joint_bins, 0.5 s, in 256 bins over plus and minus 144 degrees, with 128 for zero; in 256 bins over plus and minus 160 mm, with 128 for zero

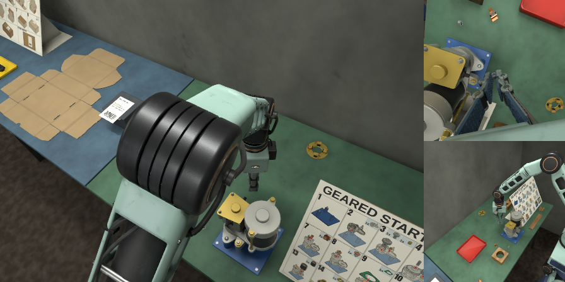R joints 8 36 18 102 -15 46 -108, 522 52 984, -2 0 -100, 82 58 -1, 9. Torso joints 443. Base. Camera 163 -159 1719, 45 42 -79, 58 -81 -10

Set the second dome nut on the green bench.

124 139 122 124 130 121 144 12 128 128 128 128
